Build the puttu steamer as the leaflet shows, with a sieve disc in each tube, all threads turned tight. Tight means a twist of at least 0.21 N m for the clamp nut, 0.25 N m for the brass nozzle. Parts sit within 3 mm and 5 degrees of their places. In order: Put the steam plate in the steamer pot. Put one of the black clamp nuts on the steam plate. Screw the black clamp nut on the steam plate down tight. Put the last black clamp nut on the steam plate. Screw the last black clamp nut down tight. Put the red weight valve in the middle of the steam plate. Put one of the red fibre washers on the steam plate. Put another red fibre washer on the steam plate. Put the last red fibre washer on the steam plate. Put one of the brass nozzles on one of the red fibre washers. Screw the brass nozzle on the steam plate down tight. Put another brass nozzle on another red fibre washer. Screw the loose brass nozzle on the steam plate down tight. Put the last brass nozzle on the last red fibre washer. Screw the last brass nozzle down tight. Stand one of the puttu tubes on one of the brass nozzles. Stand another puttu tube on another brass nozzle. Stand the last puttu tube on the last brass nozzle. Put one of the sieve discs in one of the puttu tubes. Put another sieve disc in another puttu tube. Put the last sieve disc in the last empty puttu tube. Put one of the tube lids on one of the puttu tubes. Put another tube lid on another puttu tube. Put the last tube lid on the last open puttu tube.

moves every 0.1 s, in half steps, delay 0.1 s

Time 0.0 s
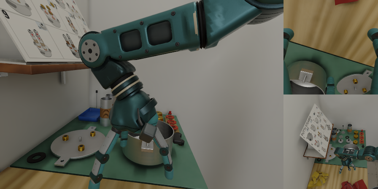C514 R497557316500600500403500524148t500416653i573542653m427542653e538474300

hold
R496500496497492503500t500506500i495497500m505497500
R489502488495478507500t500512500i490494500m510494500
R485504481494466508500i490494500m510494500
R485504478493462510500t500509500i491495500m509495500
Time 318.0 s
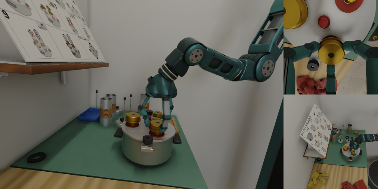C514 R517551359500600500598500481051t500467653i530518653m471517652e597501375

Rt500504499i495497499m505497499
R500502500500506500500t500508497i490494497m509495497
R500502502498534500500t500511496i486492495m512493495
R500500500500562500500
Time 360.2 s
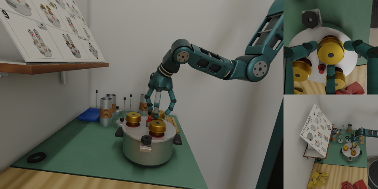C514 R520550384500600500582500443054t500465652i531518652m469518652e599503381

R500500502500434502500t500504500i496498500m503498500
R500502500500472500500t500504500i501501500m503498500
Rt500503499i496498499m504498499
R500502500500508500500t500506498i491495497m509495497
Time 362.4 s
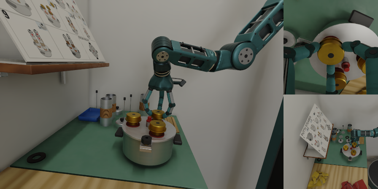C514 R520551385500600500472500404048t500468652i529517652m472516652e580493377

R500498498500502500500t500502499i497498499m503498499
R500498498500500500500t500499500i501500500m499500500
R500498498500492500500t500499500m499501500
R500500498500456500500t500498500i502501500m498501500
R500500498500418500500t500498500i502501500m498501500
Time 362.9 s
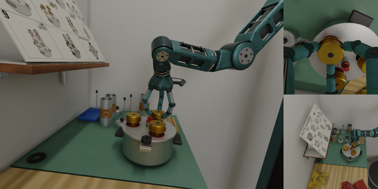C514 R520550385500600500473500404052t500465652i530517652m471517652e581493377

R502500500500394500500t500498500i503502500m497502500
R502500502500390500500i501501500m498501500
R502500502500390500500
R500500502500392500500t500503500i498499500m502499500
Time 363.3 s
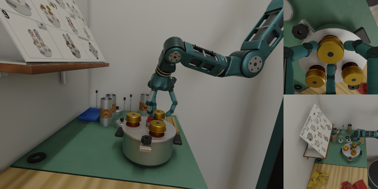C514 R520550384501600500547500412057t500463653i532519652m469518652e594501379

R500500500500392502500t500505500i496498500m504498500
R500502502500400502500t500505500
R500502502500434502500t500504500i501500500m504498500
R500500502498472500500t500503499i496498499m503498499
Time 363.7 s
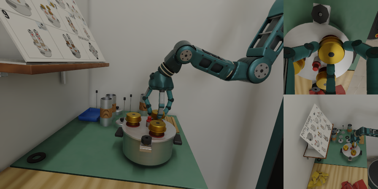C514 R520550384500600501594500465051t500467653i531518652m471517652e602504382

R500500500t500506498i491495497m508495497
R500500500500508500500t500509496i486492495m512493495
R502500500500544500500t500509497i487493496
R502500500500582500500
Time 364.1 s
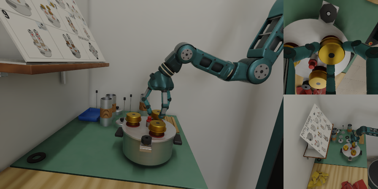C514 R520551384500600500594500466049t500468652i530517652m472516652e601503382

R500500500500606500500
R500500498502610500500
R502500498502610500500
R502498498500610500500
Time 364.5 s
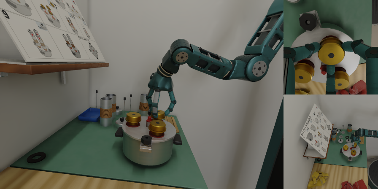C514 R520551385500600500556500417048t500468652i529517652m473516652e595501379

R500498498500610498500
R500498498500602498500t500507498i492495497m508496497
R502498498500568498500t500502499i497498499m503499499
Rt500499500i501500500m499500500
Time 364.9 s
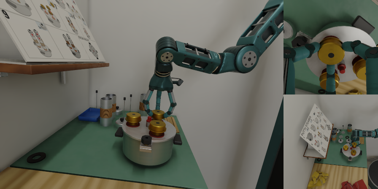C514 R520551385499600500477500403049t500468652i529517652m472516652e581493377

Rt500499500m499501500
R502498498500492500500t500499500i502501500m498501500
R500500498500456500500t500498500i502501500m498501500
R500500498500416500500t500498500i502501500m498501500
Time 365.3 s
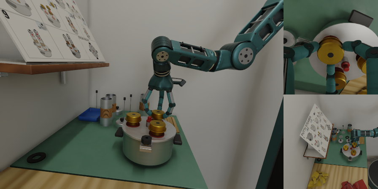C514 R520550384500600500476500403053t500465652i531518652m471517652e582494377

R502500500500396500500
R502500502500392500500
R502500502500390500500
R500500502500390500500t500503500i499499501m501499501
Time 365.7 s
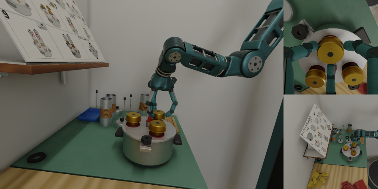C514 R520550384501600500547499412056t500463652i532519652m469518652e594500379

R500502500500392502500t500505500i497498501m503498501
R500502500500400502500
R500500502500434502500t500504500i495497500m504498500
R500500502t500503499i496498498m503498499
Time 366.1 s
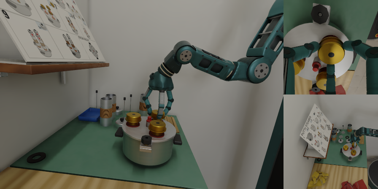C514 R520551384500600500594500465051t500467653i531518653m471517653e601504382

Rt500506498i491495497m508495497
R500500500498508500500t500509497i487493495m513493495
R500500500498542500500
R500500500500582498500
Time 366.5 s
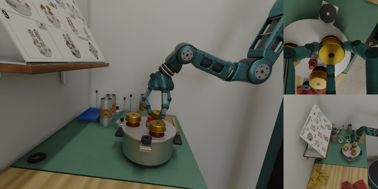C514 R520551384500600500594500465048t500468652i529517652m473516652e601504382

R500500500502604498500
R502500498502610500500
R502500498500610500500
R502498498500610500500
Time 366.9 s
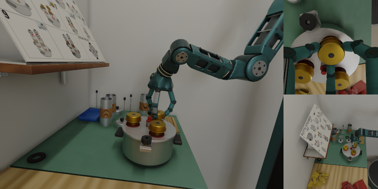C514 R520551385500600500548500412048t500468652i529517652m473516652e592499378

R502498498500610498500
R502498498500604498500
R502498498500566498500
R502498498500526498500
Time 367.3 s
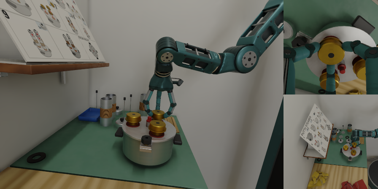C514 R520551385499600500476500403048t500468652i529517652m473516652e581493377

hold
hold
R501498496500500500500t500507498i491495497m508495497
Rt500502499i497498499m503498499
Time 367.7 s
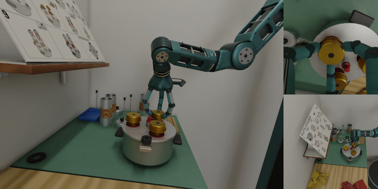C514 R520551385500600500471500404048t500468652i529517652m473516652e580492377

Rt500499500i501500500m499500500
R499498496498490500500t500499500i501501500m499501500
R499500496498454500500t500498500i502501500m499501500
R500500498498416500500t500498500i502501500m498501500
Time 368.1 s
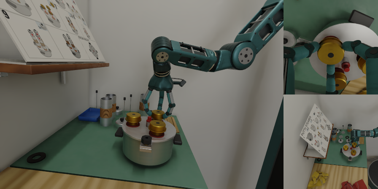C514 R520551384500600500476500403052t500465653i530517652m471517652e582494377

R502500500500396500500t500498500i503502500m497502500
R502500502500392500500i502501500
R502500502500390500500
R500500502500390500500t500503500i498499500m503499500
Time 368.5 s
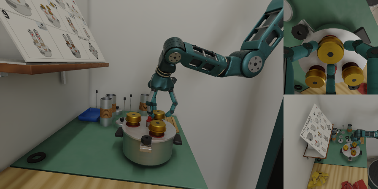C514 R520551384501600500547500412058t500463653i533519652m469518652e594501379

R500500500500392502500t500505500i496498500m504498500
R500502500500400502500t500505500
R500502502500434502500t500504500i496498500m504498500
R500500502498472500500t500503499i496498499m503498499
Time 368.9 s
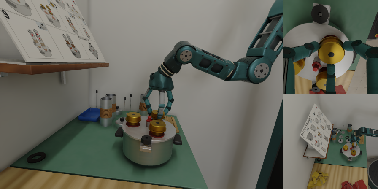C514 R520551384500600500594500465051t500467653i531518653m472516652e602504382

R500500500t500506497i492495497m508496497
R500500500500508500500t500510496i487493495m512493495
R500500500500544500500
R502500500500582500500
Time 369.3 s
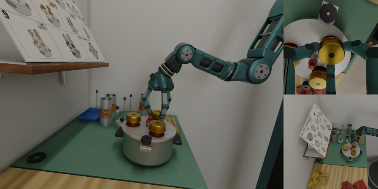C514 R520551384500600500594500466048t500468652i529517652m473516652e601503382

R502500500500604500500
R500500498502610500500
R502498498502610500500
R502498498500610500500
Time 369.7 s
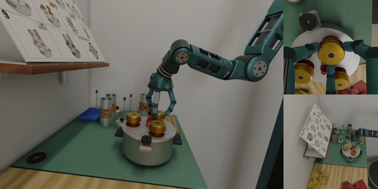C514 R520551385500600500548500412048t500468652i529517652m473516652e592500378

R502498498500610498500
R502498498500604498500t500507498i491495497m508495497
R502498498500568498500t500502499i497498499m503498499
R502498498500528498500t500499500i501500500m499500500
